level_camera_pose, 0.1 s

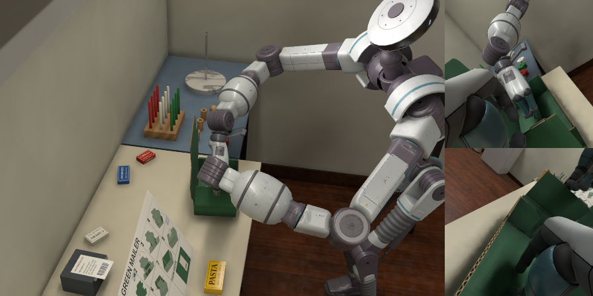R 30 1416 1650, -10 99 -12, -2 -12 -99, 14, tips 21 34 153, 23 82 155, 9 55 93. L 24 1281 1490, -4 97 22, -3 22 -98, 8, tips 24 -38 133, 26 -78 135, 9 -54 93. Base. Camera 2243, 2 60 80, 100 -3 0
R508854663490599488498488401014t500500500i500500500m500500500 L506820622496597522497522402008t500500500i500500500m500500500 B500500500

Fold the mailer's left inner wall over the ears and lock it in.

R508857663490599487498487401023t502492502 L505815617496597522497522402007t500499500
